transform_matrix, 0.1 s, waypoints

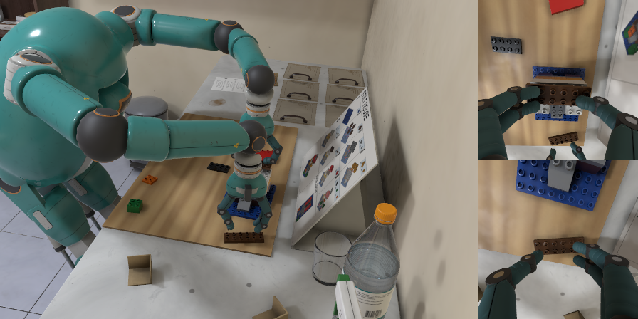R 579 -227 51, 0 0 -100, 96 29 0, 45, tips 0 -32 146, 12 31 147, -12 31 146. L 556 -22 99, -1 1 -100, 100 -1 -1, 48, tips 0 33 130, 12 -32 131, -12 -32 131. Base. Camera 738 -1040 739, -18 83 -52, 97 24 4
right matrix: -0.295 0.956 -0.003 0.579 0.956 0.295 -0.003 -0.227 -0.002 -0.004 -1.000 0.051; gripper: 0.045; thumb: 0.000 -0.032 0.146; index: 0.012 0.031 0.147; middle: -0.012 0.031 0.146
left matrix: 0.012 1.000 -0.005 0.556 1.000 -0.012 0.010 -0.022 0.010 -0.005 -1.000 0.099; gripper: 0.048; thumb: 0.000 0.033 0.130; index: 0.012 -0.032 0.131; middle: -0.012 -0.032 0.131
base: 0.000 0.000 0.000

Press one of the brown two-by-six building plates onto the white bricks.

right gripper: 0.113; thumb: 0.000 -0.073 0.147; index: 0.012 0.070 0.148; middle: -0.012 0.070 0.147
left gripper: 0.033; thumb: 0.000 0.026 0.127; index: 0.012 -0.027 0.130; middle: -0.012 -0.027 0.130
